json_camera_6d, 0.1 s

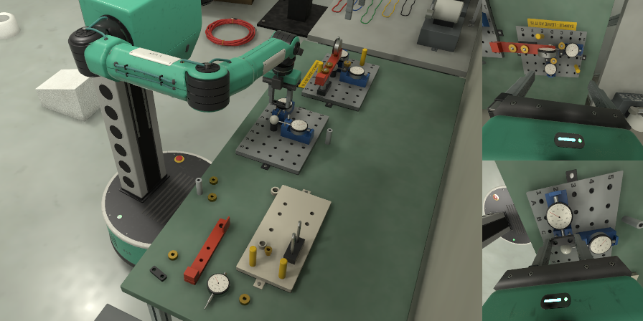R 126 -193 1502, 0 71 71, 90 31 -31, 47. L 394 -524 1594, 0 71 71, 53 -60 60, 110. Base. Camera 1028, 0 -71 -71
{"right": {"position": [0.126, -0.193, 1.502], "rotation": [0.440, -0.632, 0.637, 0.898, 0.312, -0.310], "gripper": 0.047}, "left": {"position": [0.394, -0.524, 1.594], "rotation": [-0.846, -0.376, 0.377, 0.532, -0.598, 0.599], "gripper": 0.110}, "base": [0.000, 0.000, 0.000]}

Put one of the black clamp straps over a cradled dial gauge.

{"right": {"position": [0.126, -0.189, 1.506], "rotation": [0.443, -0.631, 0.637, 0.897, 0.314, -0.312], "gripper": 0.036}, "left": {"position": [0.394, -0.524, 1.594], "rotation": [-0.846, -0.376, 0.377, 0.533, -0.598, 0.599], "gripper": 0.110}, "base": [0.000, 0.000, 0.000]}
